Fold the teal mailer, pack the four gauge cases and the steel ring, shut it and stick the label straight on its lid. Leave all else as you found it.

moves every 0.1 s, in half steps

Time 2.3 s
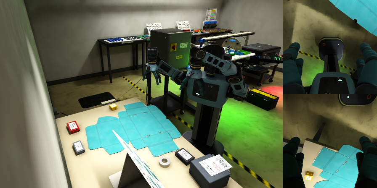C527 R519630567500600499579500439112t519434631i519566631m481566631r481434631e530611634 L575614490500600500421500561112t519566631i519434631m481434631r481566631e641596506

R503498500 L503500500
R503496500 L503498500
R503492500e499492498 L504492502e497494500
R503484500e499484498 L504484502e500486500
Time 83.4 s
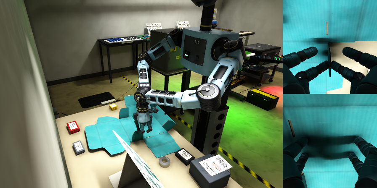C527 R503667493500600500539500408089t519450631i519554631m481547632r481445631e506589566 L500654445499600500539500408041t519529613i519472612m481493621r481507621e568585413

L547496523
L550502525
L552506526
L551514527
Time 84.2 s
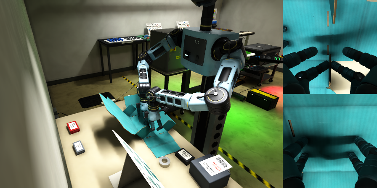C527 R503667493500600500539500408089t519450631i519554631m481547632r481445631e506589566 L515657452499600500539500408041t519529613i519472612m481493621r481507621e576587409

L539542520e513510501
L534546518
L530546517
L521536511
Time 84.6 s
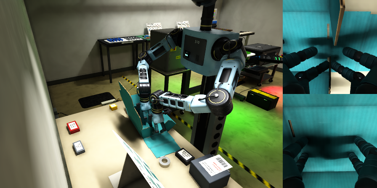C527 R503667493500600500539500408089t519450631i519554631m481547632r481445631e506589566 L520663454499600500539500408041t519529613i519472612m481493621r481507621e578589409

L512524507
hold
hold
hold
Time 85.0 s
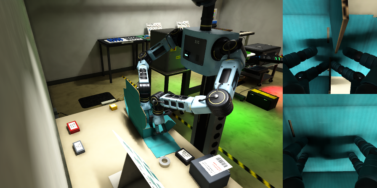C527 R503667493500600500539500408089t519450631i519554631m481547632r481445631e506589566 L521665455499600500539500408041t519529613i519472612m481493621r481507621e579590409

hold
R505486504t500495500i500501500
R512448503t500493500i500502500m500509500r500498500
R524410499t500494500i500504500m500509500r500497500
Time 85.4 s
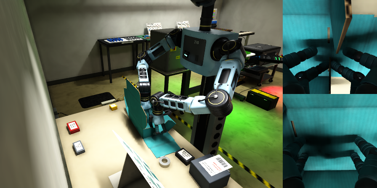C527 R504663493500600500539500408095t519444631i519555631m481554632r481444631e506589566 L520665455500600500539500408041t519529613i519472612m481493621r481507621e579590409

R540388497m500506499r500496500
R578410499
R613442503r500499500e499496493
R644472507m500501500
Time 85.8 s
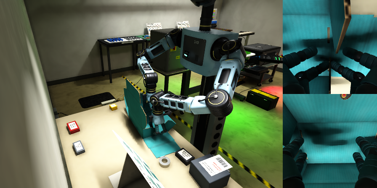C527 R515650493499600500539500408101t519442631i519558631m481558631r481441631e504585568 L521665455500600500539500408041t519529613i519472612m481493621r481507621e579590409

R658486510
R666494511
R662498510
R639518503
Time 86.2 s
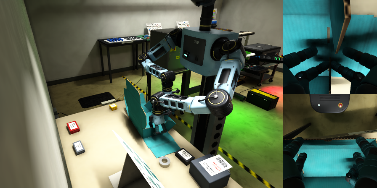C527 R540649494499600500539500408101t519442631i519558631m481559631r481441631e507590563 L521665455500600500539500408041t519529613i519472612m481493621r481507621e579590409

R611542493
R573566484
R548576478
R526560483
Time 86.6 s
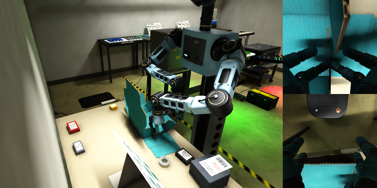C527 R552659491500600501539501408101t519442631i519559631m481559631r481441631e513597557 L521665455499600500539500408041t519529613i519472612m481493621r481507621e579590409

R511534489
R485512490497500501500
R463500485497500503500
R450492480496500505500
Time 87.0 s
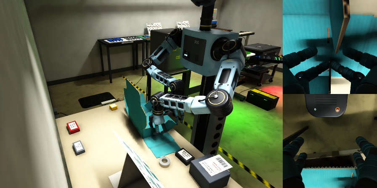C527 R550662489499600500539500408101t519442631i519559631m481559631r481441631e514598555 L521665455499600500539500408041t519529613i519472612m481493621r481507621e579590409

R448486479497500507500
R454482481497500507500
R457480483497500507500e481478492
R457482483
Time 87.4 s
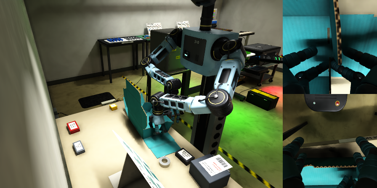C527 R543659486496600498540500408101t519442631i519559631m481559631r481441631e512595555 L521665455499600500539500408041t519529613i519472612m481493621r481507621e579590409

R461482484498502504500
R465488486m500499500
R468496489
R477500493
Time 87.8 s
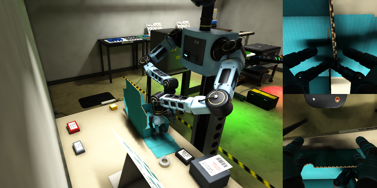C527 R538657484494600497539500408101t519442631i519559631m481559631r481441631e510593554 L521665455500600500539500408041t519529613i519472612m481493621r481507621e579590409

hold
hold
Rm500499501
hold
hold
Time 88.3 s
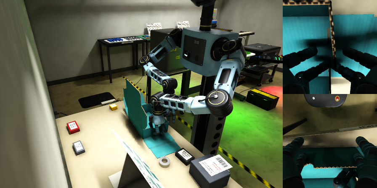C527 R536657483494600497539500408101t519442631i519559631m481559631r481441631e510592554 L521665455500600500539500408041t519529613i519472612m481493621r481507621e579590409

Lt500492508i500506504
hold
Rm500498500 Lt500491508i500506504
Lt500491506i500506503
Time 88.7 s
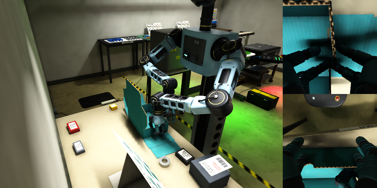C527 R536657483494600497539500408101t519442631i519559631m481559631r481441631e510592554 L521665455500600500539500408027t519520622i519477617m481493621r481507621e579590409

Lt500490506i500506503
R497500501 Lt500487502i500507503
Lt500483498i500507503
Lt500481495i500508502
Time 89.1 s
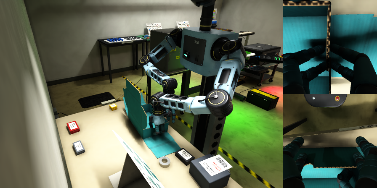C527 R536657483494600497539500408101t519442631i519559631m481558631r481441631e510592554 L521665455500600500539500408002t519503624i519485620m481493621r481507621e579590409

Rm500499501 Lt500481493i500509500
Lt500482491i500510498
Lt500480487i500512497
Lt500478483
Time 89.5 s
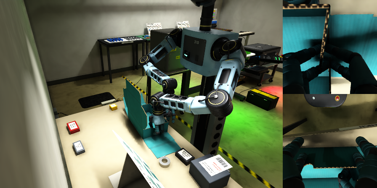C527 R536657483494600497539500408101t519442631i519559631m481558631r481441631e510592554 L521665455500600500539500408000t519496624i519483623m481493621r481507621e579590409

Li500514495
Rm500499500 Lt500481484i500516494
Li500518493
Rt500501500i500499500r500501500
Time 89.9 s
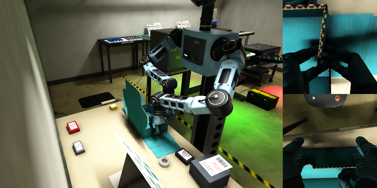C527 R536657483494600497539500408101t519442631i519558631m481557632r481441631e510592554 L521665455500600500539500408000t518493623i519480624m481493621r481507621e579590409

R497480512501500498500t500512500i500488500m500490499r500512500
R495446528503498493500r500512500
R481420553500498489500t500511500i500489500m500490500r500512500
R462412577495496485500t500510491i500489492m500489491r500512491
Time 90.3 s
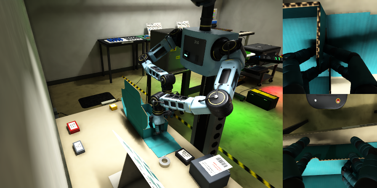C527 R534649487498600497540499408076t519455631i519547631m481547631r481454631e508590558 L521665455500600500539501408000t518493623i519480624m481493621r481507621e579590409

R438424600487498484500t500513486i500488487m500487487r500513486
R418440618479498483500t500513486i500486486m500486486r500513486
R405452628474498485500t500507499i500487497m500487498r500512498
R399458632469500485500t500501497i500495494m500495494r500505494
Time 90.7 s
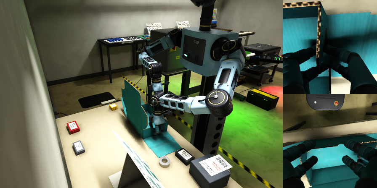C527 R522640504506599486540485410047t518468620i519531620m481531620r481469620e504583583 L521665455500600500539501408000t518493623i519480624m481493621r481507621e579590409

R397462631469500485500t500504497i500493497m500493497r500507497
R397462631467500486500t500514491i500481491m500481490r500519490
R393472629467500486500t500501499i500499498m500499498r500502498
R389486625465500486500t500507496i500489493m500490493r500511492
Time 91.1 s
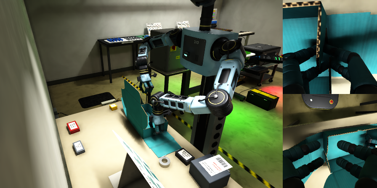C527 R506635524515594469538466414031t519475614i519521614m481521614r481479614e514570612 L521665455500600500539500408000t518493623i519480624m481493621r481507621e579590409

R384514615461502484500t500493501i500510500m500511501r500489501
R381544601457502483500t500495500m500509501
R379572589457502483500m500510502
R380590578457502485500
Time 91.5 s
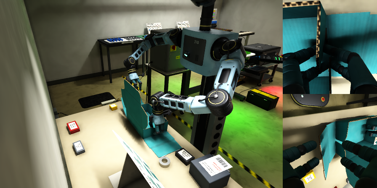C527 R488641539525583450533444424042t519470614i519529614m481529614r481471614e521565621 L521665455500600500539500408000t518493623i519480624m481493621r481507621e579590409

R404580560464502488500
R442554537
Ri500501500
hold
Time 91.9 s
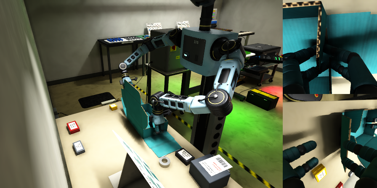C527 R478650545528574439530433432044t519470614i519530614m481530614r481470614e519572616 L521665455500600500539500408000t518493623i519480624m481493621r481507621e579590409

R503502499499500502500
hold
hold
R502502496e493498495
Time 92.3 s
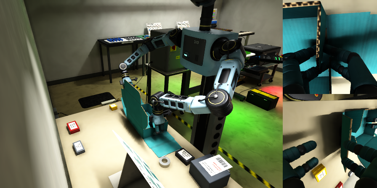C527 R478650545527574439530433432044t519470614i519530614m481530614r481470614e519572616 L521665455500600500539500408000t518493623i519480624m481493621r481507621e579590409

R504524480496498498500e487516479
R505546461491496496500e479536461
R507566445488494493500
R510570437486492492500
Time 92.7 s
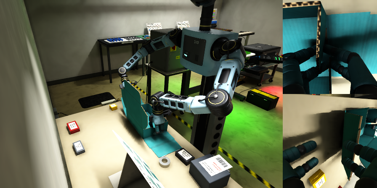C527 R479657540531571436530429436044t519470614i519530614m481530614r481470614e517576612 L521665455500600500539500408000t518493623i519480624m481493621r481507621e579590409

R517550431486494492500
R528522427487496495500
R533492425487500495500
R537476424489500495500
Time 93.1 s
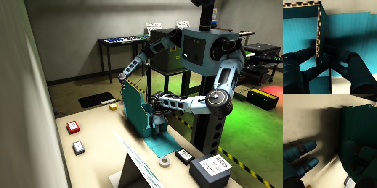C527 R482661529535564432529423442044t519470614i519530614m481530614r481470614e515583605 L521665455500600500539500408000t518493623i519480624m481493621r481507621e579590409

R538468427
R538466427494500498500
R538470427e492494493
R537476431
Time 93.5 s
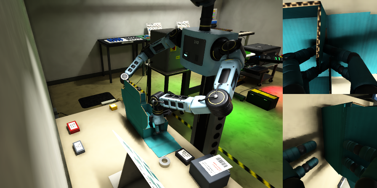C527 R488656517536562430528422444044t519470614i519530614m481530614r481470614e514584604 L521665455500600500539500408000t518493623i519480624m481493621r481507621e579590409

R532482442502500501500
R528488453505500504500
R521498463512500507500
R520506467518500509500
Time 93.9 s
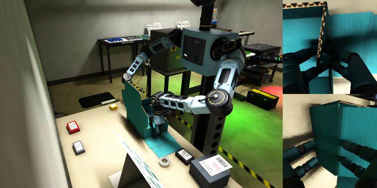C527 R491654510534565432529424442042t519470614i519528613m481528613r481470614e513583602 L521665455500600500539500408000t518493623i519480624m481494621r481507621e579590409

R518514471523500512500m500503501
R517520474527500513500i500503502
R515524478533498515500i500504502m500504502
R511524483538498518500i500503502m500504502
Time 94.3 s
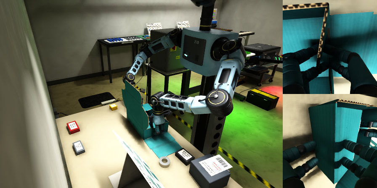C527 R493657507530576442534435432044t519470614i519530614m481529613r481470614e510581599 L521665455500600500539500408000t518493623i519480624m481494621r481507622e579590409

R513522488552498517500m500504502
R519522490563496515500e456476428
R522526494573494511500e454480401
R524532499579492506500i500500499m500502501
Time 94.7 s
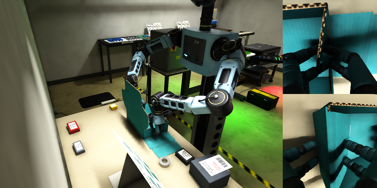C527 R496661506526592470539462416046t519470614i519531615m481531615r481470614e504578590 L521665455500600500539500408000t518493623i519480624m481493621r481507622e579590409

R524536505581490503500
R522536509575488500500i500499499
R518532509559490498500
R513526510540492497500m500500499
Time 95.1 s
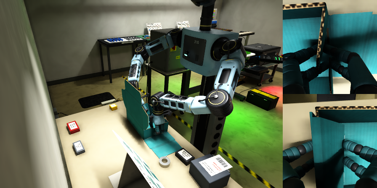C527 R499667507527596507544494410044t519470614i519530614m481532616r481470614e500579571 L521665455500600500539500408000t518493623i519480624m481493621r481507621e579590409

R510518508523496496500
Rm500499499
hold
hold
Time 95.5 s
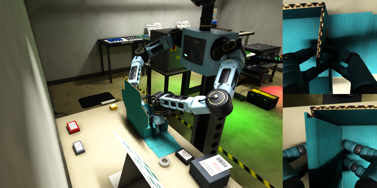C527 R500668508528595514545500411044t519470614i519530614m481531615r481470614e501580566 L521665455500600500539500408000t518492623i519479625m481493621r481507621e579590409

hold
Rt500504497i500496497
R499502502500498500500
R498502506t500503497i500497497
R494500509t500502497i500498497
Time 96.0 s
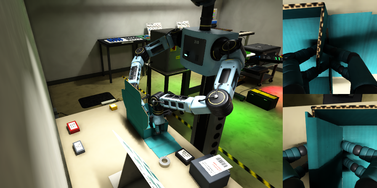C527 R500668508528595514545500411037t519474611i519527611m481531615r481470614e501580566 L521665455500600500539500408000t518492623i519479625m481493621r481507621e579590409

R493500512t500502498i500497498
R494500515t500503498i500497498
R494500515t500504499i500496499
R495498513t500505500i500495500
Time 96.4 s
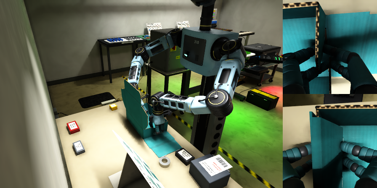C527 R499668510528595514546500411030t519478609i519523609m481531615r481470614e501580567 L521665455500600500539501408000t518492623i519479625m481493621r481507621e579590409

R495498511t500505500i500495500
R496498509t500505500i500500499
Rt500502498i500494496m500493498r500507498
R500500504t500508494i500484489m500480491r500519491
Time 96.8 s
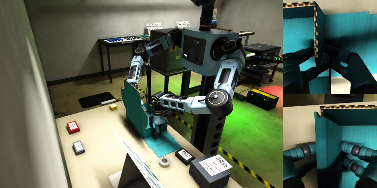C527 R498668511528595515546500411024t519482608i519521609m481529614r481473613e501580568 L521665455500600500539501408000t518492622i519479625m481493621r481507621e579590409

Rt500512489i500476481m500471482r500528482
Rt500513489i500479483m500475483r500524483
Rt500512491i500484488m500482489r500515491
Ri500490493m500492497r500512492
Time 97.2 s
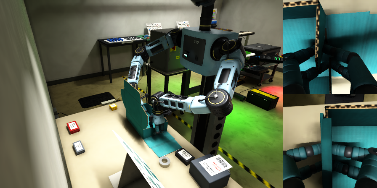C527 R498669512527595515546501411004t519488606i519508601m481508604r481488607e501580568 L521665455500600500539500408000t518492622i519479625m481493621r481507621e579590409

Rt500516490i500486495m500492491r500512487
Ri500486495
Rt500515491m500491489r500512487
Rt500514491i500486494m500492491r500510489
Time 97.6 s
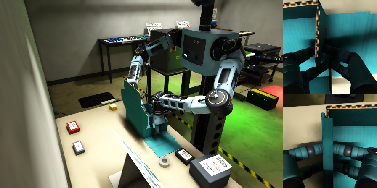C527 R498669512528595515546500411003t519490607i519508604m481509605r481489606e501580568 L521665455500600500539500408000t518492622i519479625m481493621r481507621e579590409

R502500496t500511493i500490497m500496494r500506493
R502502494t500509495i500493500m500499496r500503496
R502508494t500508495i500495501m500500497r500501498
R503514497t500507496i500496502m500501499r500499499
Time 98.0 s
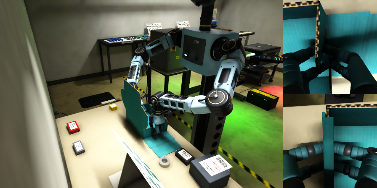C527 R498669512528595515546500411004t519489608i519509606m481510604r481488606e501580568 L521665455500600500539500408000t518492622i519479625m481493621r481507621e579590409

R503520499501500503500i500497502m500502500r500498500
R503522499t500506497i500497500m500502500r500497501
R503522499503500503500t500505499i500494496m500503502r500499500
R503522497t500504499m500503502
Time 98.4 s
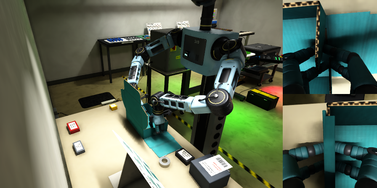C527 R498669512527595515546501411004t519490607i519510608m481513604r481486606e501580568 L521665455500600500539500408000t518492622i519479625m481493621r481507621e579590409

Ri500494496r500499499
Rt500504499i500495497m500502501r500499500
hold
hold
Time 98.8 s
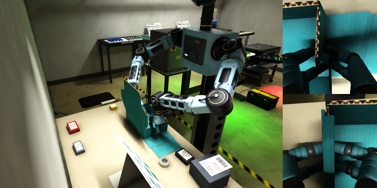C527 R498670512525596514546501411004t519490607i519510608m481515606r481485606e501580568 L521665455500600500539500408000t518492622i519479625m481493621r481507621e579590409

hold
R502510501505498498500 Lt500488490i500514495m500508496r500492496
R500500504r500499500 Lt500496498i500504499m500502499r500498499
R501494503503498497500 L500500500t500501501i500499503m500498500r500502500
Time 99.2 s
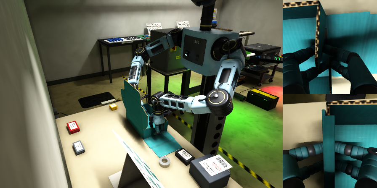C527 R497669512525596515546502411005t519490608i519510608m481515606r481485606e501580568 L521665455500600500539500408000t518492623i519478625m481493622r481508622e579590409

R504490502500500496500 L502494501t500503502i500498506m500496499r500504499
R504492500498500495500 L502478501t500507505i500496507m500493499r500507499
R504492500 L502458501t500535510i500484505m500483492r500517492
Rt500502499i500496497m500503501r500498501 L502432501t500544508i500483502m500478494r500521494
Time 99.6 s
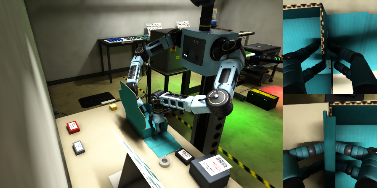C527 R498668511527595514546500411005t519490608i519511609m481515606r481484606e501580569 L521661455500600500539500408029t518513632i519468632m481482618r481519618e579589408

Rt500501500i500497498m500504502r500496502 L502418501t500538503i500487499m500478499r500522499
L504432502i500496493m500486502r500513502
R502500501 L502458501t500507497i500502488m500493502r500507502
Rt500502499 Lt500500491i500505487r500502500
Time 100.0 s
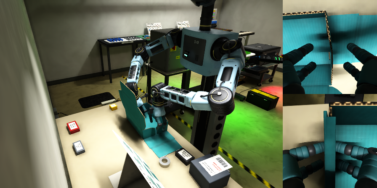C527 R498668511528595514546500411006t519490609i519511609m481519607r481481607e501580569 L521652455499600500539500408063t518541632i519461627m481465618r481535618e579586406

Lt500498489
Lt500496489m500500499
Lt500496493
hold
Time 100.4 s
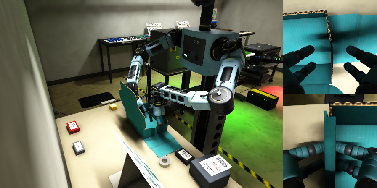C527 R498668511528595514546500411006t519490609i519511609m481519607r481481608e501580569 L521651455500600500539500408054t518535618i519465618m481465618r481536618e579586406

hold
L504500502
R501500503 L506500502
hold
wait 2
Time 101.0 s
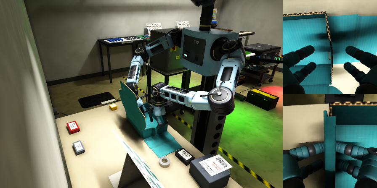C527 R498668512528595514546500411006t519490609i519511609m481519607r481481608e501580569 L521651455500600500539500408054t518535618i519465618m481465617r481536618e579586406

hold
R502500501t500504498i500494496m500498499r500503499 L502486501t500489491i500511491m500511491r500489491
R502500501500502500500t500506495i500491493m500494496r500507496 L502476496502500501500
R500500506t500507495i500489491m500492495r500509495 L504474480515502506500t500490493i500510493m500510493r500490493
R497500518500504500500t500508495i500488491m500492496r500508496 L506480464528502511500t500491497i500509497m500509497r500491496
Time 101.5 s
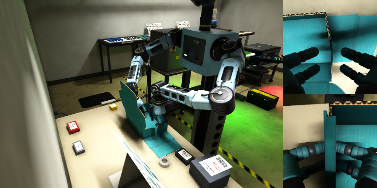C527 R498669512528595514546500411004t519491608i519511608m481514605r481486605e501580569 L521649455499600502539502408033t518524610i519475610m481475610r481526610e580585405

R491500537500506500500m500495498e495490528 L508488447541502517500t500489499i500510499m500511499r500490499
R487498553500508500500t500508495i500487491 L508494438548500520500t500495500i500505500m500505500r500489500
R484498565500510500500t500510493i500485488m500495498r500504498 L507498434552500521500t500495500i500505500m500505500r500495500
R483500569500510500500t500511492i500483486m500493496r500506497 L505498435549500522500t500499500i500501500m500501500r500500499
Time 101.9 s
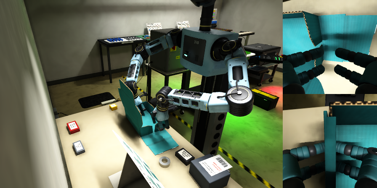C527 R496668518528595513542500409003t519491608i519510608m481511604r481490604e500578575 L522648446491596525537527411017t518516609i519483609m481483609r481515609e594581398

R486500561500510500500 L503498450536500517500t500495497i500507496m500507496r500495496
R487500547 L501498470521498511500t500498500i500503500m500503500r500498500
R492500529t500511491i500482484m500493495r500506495 Lt500496497i500507496m500507496r500492496
Ri500483485m500494496r500505496 Lt500501501i500499501m500499501r500501501
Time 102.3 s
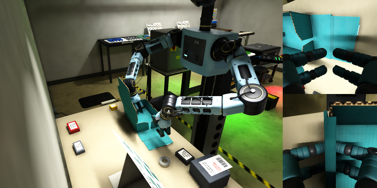C527 R494669526528595512539500408003t519491608i519510608m481511604r481490604e501577582 L522647441484590540534543417008t518512608i519488608m481488607r481512608e601578395

Li500499502m500499502r500501502
Lt500502502
Rt500512490i500481483m500492494r500507495 Li500499501
Rt500513488i500480480m500490492r500509493
Rt500511491i500483485m500492494r500507494
R502498501t500504497i500494495m500497498r500502498
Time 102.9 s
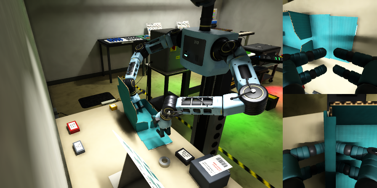C527 R493669527528595512539500408003t519491608i519510608m481510604r481491603e501577582 L522647440484590541535544417010t518513609i519487609m481487609r481513609e601578395

R501494498t500499500i500501500m500501500r500499500
R501484498t500497500i500503500m500503500r500497500
R501468498499500502500t500495500i500505500m500505500r500495500
R504436502494500515500t500483502i500516502m500516507r500484507
